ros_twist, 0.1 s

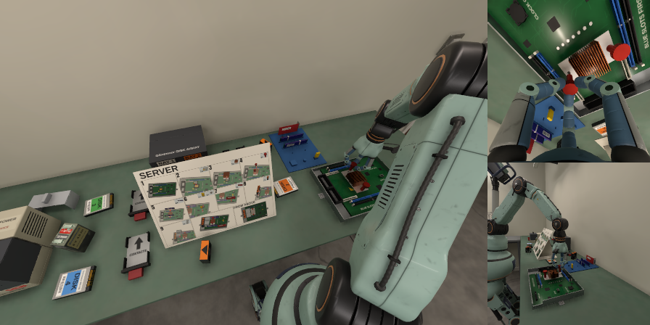R 362 -385 89, 0 -1 -100, -45 89 0, 19, tips 0 -14 146, 16 10 146, -16 10 146. Base. Camera 43 189 695, 59 -17 -79, -27 -96 0

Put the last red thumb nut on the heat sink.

twist: {linear: {x: 0.001, y: 0.000, z: -0.032}, angular: {x: 0.03, y: -0.05, z: 0.00}}
gripper: {position: 0.004}
thumb: {thumb_x: 0.000, thumb_y: 0.000, thumb_z: 0.000}
index: {index_x: 0.000, index_y: 0.000, index_z: 0.000}
middle: {middle_x: 0.000, middle_y: 0.000, middle_z: 0.000}
cmd_vel: {linear: {x: 0.000, y: 0.000}, angular: {z: 0.00}}
